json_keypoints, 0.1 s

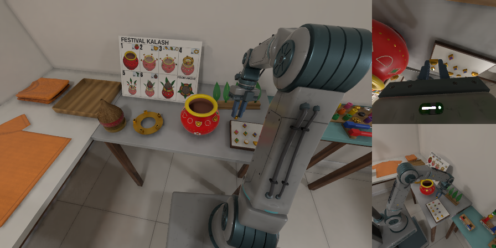R 467 -40 79, -38 11 -92, 22 -95 -20, 22. Base. Camera 0 155 557, 64 4 -77, 6 -100 0
{"arm": {"points": [512.2, -53.1, 188.7, 462.0, -20.2, 82.8, 471.2, -60.1, 74.3]}, "base": [0.0, 0.0, 0.000]}

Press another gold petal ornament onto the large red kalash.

{"arm": {"points": [511.2, -51.1, 212.7, 461.5, -16.1, 107.6, 481.4, -43.4, 95.3]}}
